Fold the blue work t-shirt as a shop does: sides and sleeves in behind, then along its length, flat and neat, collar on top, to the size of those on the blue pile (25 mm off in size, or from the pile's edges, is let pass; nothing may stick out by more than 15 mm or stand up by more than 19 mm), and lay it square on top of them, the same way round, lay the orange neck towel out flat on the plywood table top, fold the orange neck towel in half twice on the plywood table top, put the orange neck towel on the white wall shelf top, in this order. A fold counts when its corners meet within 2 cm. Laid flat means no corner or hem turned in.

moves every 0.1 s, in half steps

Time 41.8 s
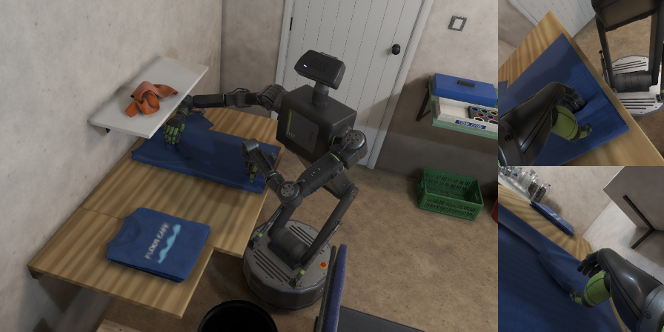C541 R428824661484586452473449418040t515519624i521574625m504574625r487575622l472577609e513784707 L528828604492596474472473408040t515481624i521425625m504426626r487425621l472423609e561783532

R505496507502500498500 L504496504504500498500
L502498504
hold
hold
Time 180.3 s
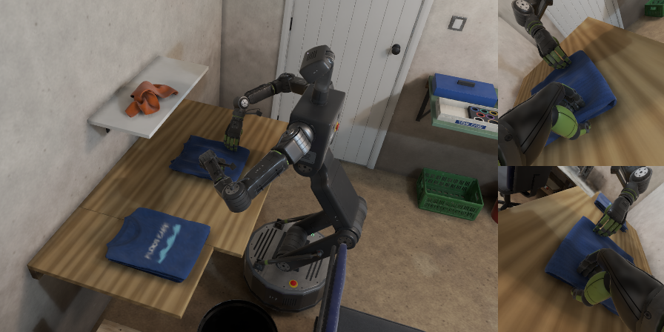C541 R505828662499600496474496404032t515524624i521570625m504571625r488571622l472573609e570771732 L488828604501600504475504403031t514476624i521430625m504429626r487429622l472427609e508768512

R500508500 L502508500500502500500
hold
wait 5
Rt500505500i500496500m500495500r500495500l500495500 L502498502t501495500i500505500m500506500r500506500l500505500
R502498498
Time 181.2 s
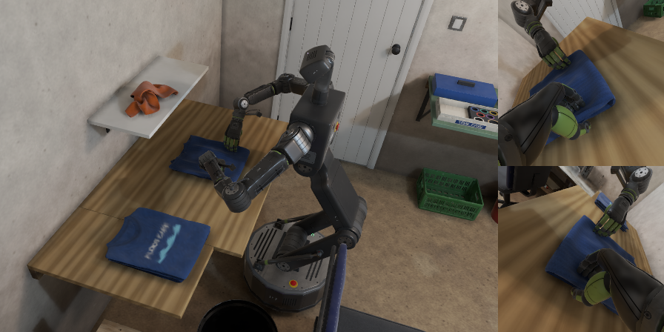C541 R505828662499600496474496404030t515524624i521569625m504570625r488570622l472572609e570771732 L488829604501600504474504404030t515476624i521431625m504431626r487431622l472428609e508769512

Ri500496500m500495500r500495500l500495500 L504498502t500495500i500505500m500506500r500506500l500505500
R502498498t500504500i500496500m500494500r500495500l500495500 L504498502t500495500i500505500m500506499r500506500l500505500
R500498498t500504500i500496500m500494500r500495500l500495500 L504498504t500496500i500505500m500506499r500506500l500505500
R500498496i500496500m500494500r500495500l500495500 Lt500496500i500506500m500506500r500506500l501506500
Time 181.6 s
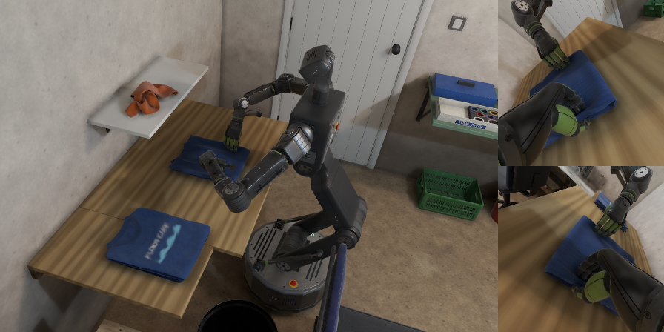C541 R505828661499600496474496404018t515530624i521564625m504562626r488563622l472565609e569771731 L488829605501600504474504404016t515469625i521437626m504438625r487439622l472435609e508769513

Rt500504500i500495500m500494499r500495500l500495500 L502498502t500495500i500506500m500505500r500506500l501506500
R502498498t500504500i500495500m500494499r500495500l500495500 L502498502t500495500i500506500m500505500r500506500l500506500
R502498498t500504500i500495500m500494500r500495500l501495500 L502498502t500495500i500506500m500506500r500506499l500505500
R500498496t500504500i500495500m500495500r500495500l501495500 L504498502t500494500i500507500m500506500r500507499l500505500
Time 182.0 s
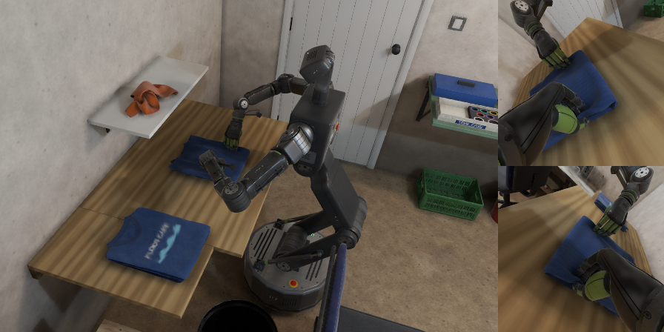C541 R505828661499600496474496404008t515534624i521559625m504556625r488557622l472559609e569771731 L488828605501600504474504404007t515465625i521443626m504443626r487446622l472443609e508769513

Rt500504500i500495500m500495500r500495500l500495500 L504498504t500493499i500508499m500507499r500506499l500506500
R502500498t500505500i500494500m500494500r500495500l500495500 Lt500492499i500509498m500508499r500505500l500506500
Rt500506500i500493500m500494500r500495500l500495500 Lt500495499m500508499l500505500
Rt500507500i500492499m500493499r500494500l500495500 Lt502478492i499513495m500507496
